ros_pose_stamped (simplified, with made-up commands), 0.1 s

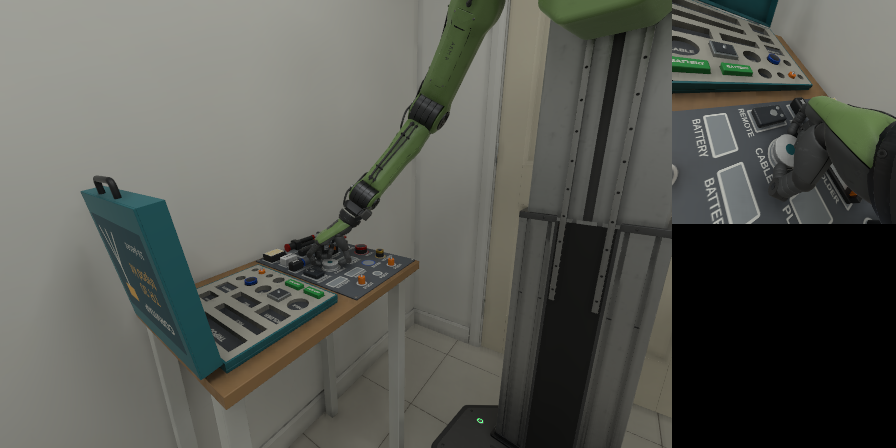R 251 -497 808, 5 5 -100, 75 -66 0, 30, tips 16 16 107, 16 78 108, 7 43 72, -10 40 64. Base. Camera 746 127 1159, -62 -74 -27, -75 65 -6
pose: {position: {x: 0.2511, y: -0.4969, z: 0.8081}, orientation: {x: -0.911, y: -0.411, z: -0.030, w: 0.011}}
gripper: {position: 0.0300}
thumb: {thumb_x: 0.0158, thumb_y: 0.0156, thumb_z: 0.1070}
index: {index_x: 0.0163, index_y: 0.0782, index_z: 0.1077}
middle: {middle_x: 0.0067, middle_y: 0.0430, middle_z: 0.0719}
ring: {ring_x: -0.0101, ring_y: 0.0402, ring_z: 0.0639}
base: {forward: 0.0000, left: 0.0000, turn_left: 0.000}

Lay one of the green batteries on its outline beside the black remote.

pose: {position: {x: 0.2511, y: -0.4970, z: 0.8090}, orientation: {x: -0.911, y: -0.411, z: -0.030, w: 0.011}}
gripper: {position: 0.0306}
thumb: {thumb_x: 0.0160, thumb_y: 0.0154, thumb_z: 0.1070}
index: {index_x: 0.0163, index_y: 0.0781, index_z: 0.1077}
middle: {middle_x: 0.0067, middle_y: 0.0437, middle_z: 0.0732}
ring: {ring_x: -0.0101, ring_y: 0.0404, ring_z: 0.0651}
